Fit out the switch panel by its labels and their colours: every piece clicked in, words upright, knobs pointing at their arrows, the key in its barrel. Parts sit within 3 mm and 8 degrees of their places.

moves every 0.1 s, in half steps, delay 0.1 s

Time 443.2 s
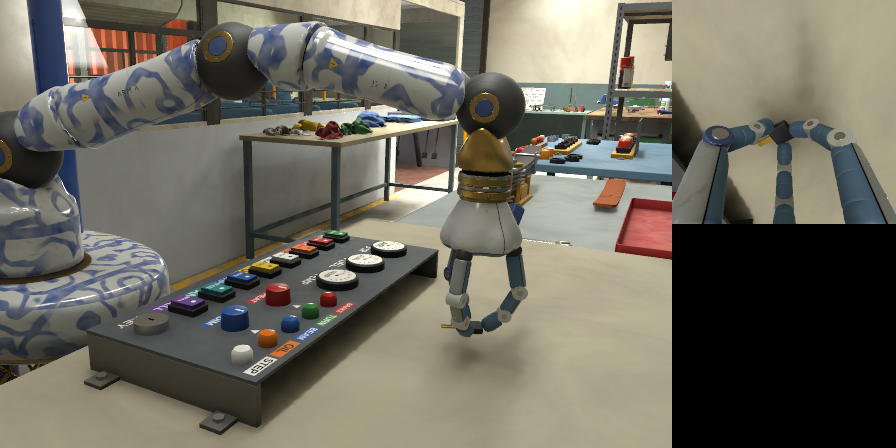C515 R543574416500600500535500406023t500478646i514508644m482511646e468498444

R492404496514488492500e477462485
R487414495521484488500
R475440493526476484500t500507497i496497498m507493496
R460466489529472479500i495497498m508493496
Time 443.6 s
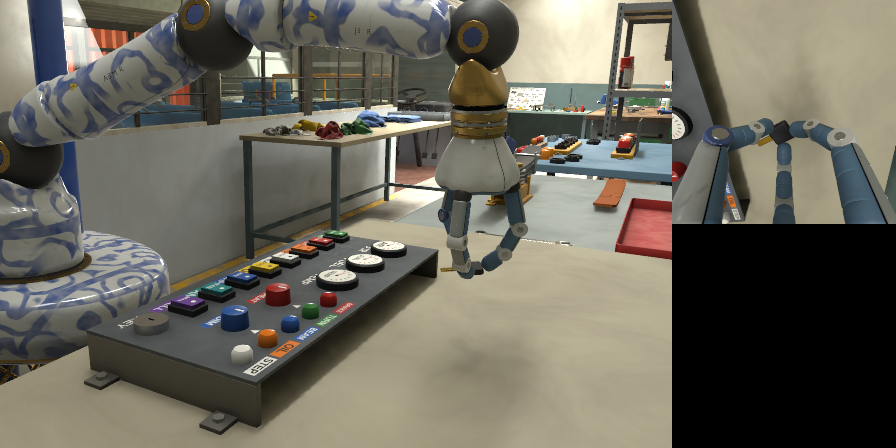C515 R541554415508599513545508411023t500478646i514508644m482511646e463489441

R435486485533470474500t500508497i495496498m508492496
R414496483534468468500
R403500481532468465500
R400504480530470464500
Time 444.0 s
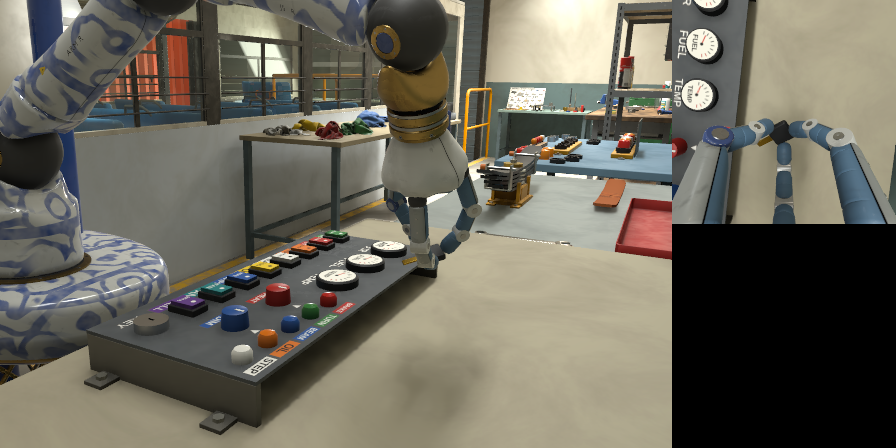C515 R527551413522590538567514427022t500478646i513507645m483510646e450474434

R401504482530470464500
R402504479531472461500
R402504479530474459500
R400504480529476457500e458504444
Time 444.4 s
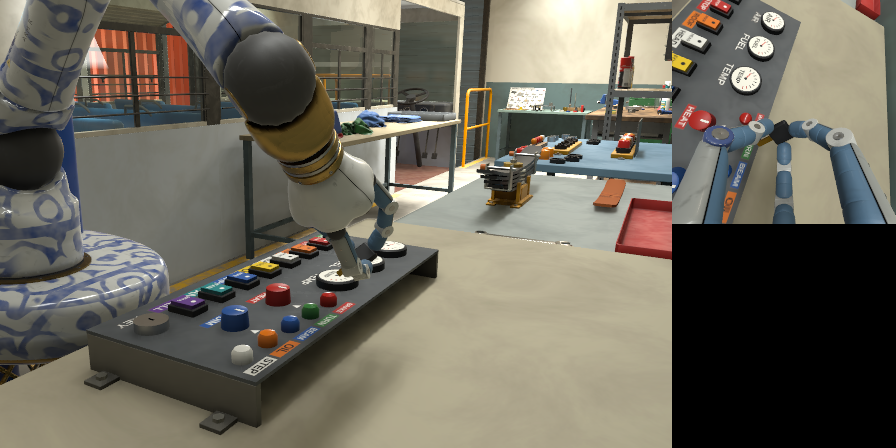C515 R506551410536571561583506445022t500478646i513507645m483510646e434466422

R400504480526478457500
R403506481526480454500m507491496
R403506481525482453500
R400506480525484453500
